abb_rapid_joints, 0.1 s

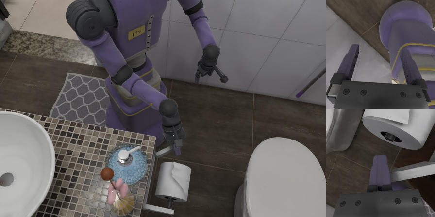R joints 20 -10 -13 86 -26 -67 31, 456 -89 324, 62 -17 -76, -26 -97 0, 0. L joints -11 35 -10 112 30 -86 20, 226 236 249, 0 0 -100, 0 -100 0, 68. Torso joints 308. Camera 632 -315 1228, -34 28 -90, 57 82 4
T_ROB_R: MoveAbsJ [20.1,-9.8,-13.1,86.4,-26.2,-66.6,31.1], vmax, fine, tool0;
T_ROB_R: g_MoveTo 0.0;
T_ROB_L: MoveAbsJ [-11.0,35.3,-9.6,111.7,29.5,-85.8,19.9], vmax, fine, tool0;
T_ROB_L: g_MoveTo 68.0;
Set_torso [307.9];

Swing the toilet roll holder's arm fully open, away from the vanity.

T_ROB_R: MoveAbsJ [14.8,-7.8,-17.7,93.1,-26.7,-69.3,34.2], vmax, fine, tool0;
T_ROB_R: g_MoveTo 0.1;
T_ROB_L: MoveAbsJ [-10.9,35.2,-9.6,111.6,29.5,-85.8,19.9], vmax, fine, tool0;
